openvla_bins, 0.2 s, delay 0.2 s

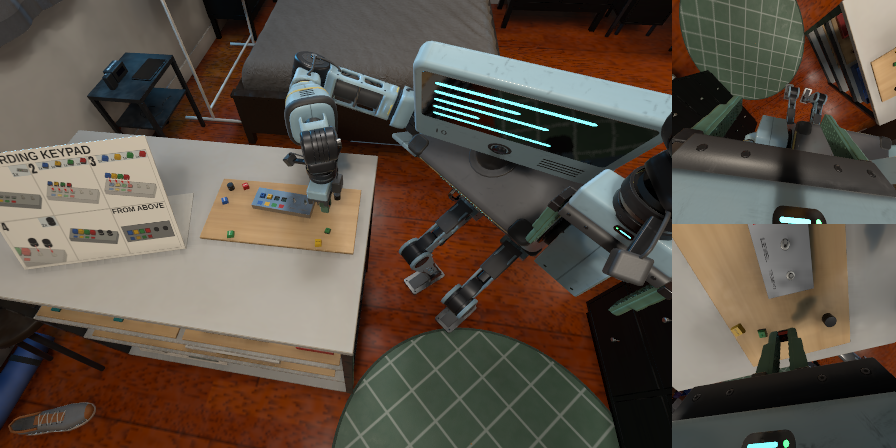R -26 -49 859, 5 54 84, 23 -82 52, 13. L 304 54 417, 4 54 84, -56 -68 47, 110. Base. Camera 766, -4 -54 -84

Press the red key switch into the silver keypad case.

96 117 136 128 128 128 0 128 128 128 128 128 128 255 128 128 128
